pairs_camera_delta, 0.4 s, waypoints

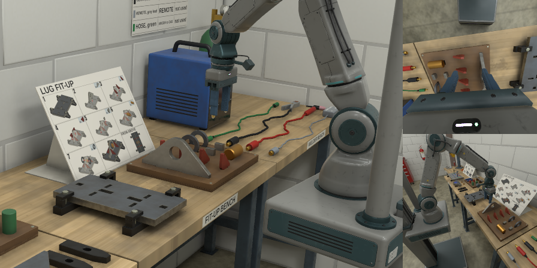R 52 -73 1952, -6 96 28, -50 22 -84, 56. Base. Camera 1524, 6 -96 -29

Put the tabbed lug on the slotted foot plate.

position x=-113 y=+46 z=+18 rotation rx=-0.1 ry=-2.3 rz=-0.2 grip=-11
